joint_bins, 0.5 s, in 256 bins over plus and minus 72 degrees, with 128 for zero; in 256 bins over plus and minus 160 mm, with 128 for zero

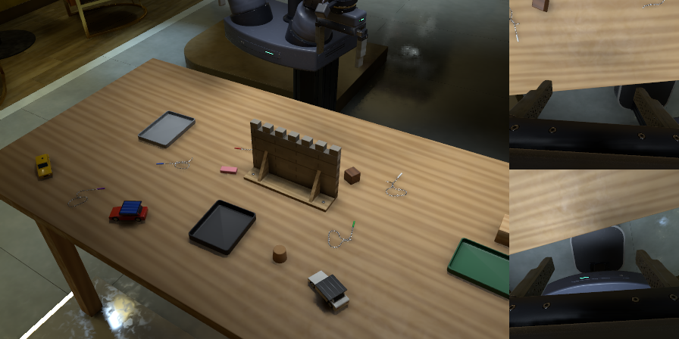R joints -45 25 -4 90 -13 79 45, 377 6 300, 0 0 -100, 0 -100 0, 110. L joints 27 10 -6 85 -16 75 -31, 371 495 257, 0 0 -100, 0 -100 0, 110. Torso joints 509. Base. Camera 1274 1131 813, -52 -56 -65, -70 71 -6

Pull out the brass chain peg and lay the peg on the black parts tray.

128 128 128 128 128 128 128 255 128 129 128 127 128 128 128 255 128 139 147 128
